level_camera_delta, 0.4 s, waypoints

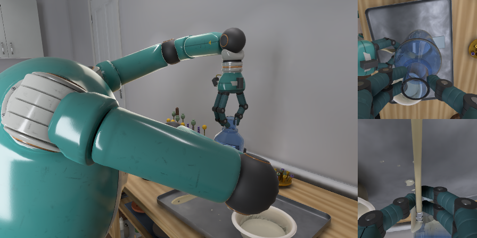R 96 368 704, 51 81 28, -40 -6 91, 1, tips 0 -8 145, 12 10 146, -12 10 146. L 154 167 742, -1 100 0, 88 1 48, 26, tips 0 21 146, 12 -21 146, -12 -22 147. Base. Camera 447, -1 21 98, 100 3 0

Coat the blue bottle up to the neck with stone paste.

R491499516500525500499t500527483i500474485m500477488 L500498500500411500486t500470486i500525489m500524491 B500500500
